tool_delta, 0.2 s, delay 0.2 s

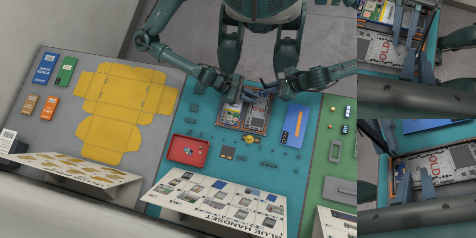R 58 1151 488, 79 57 -24, -29 -1 -96, 16. L 108 1109 506, -68 71 20, 29 0 96, 8. Base. Camera 1178, -19 92 34, 98 20 0

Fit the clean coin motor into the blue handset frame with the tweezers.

R498500501500499500500 L509500491500500500501 B500500500
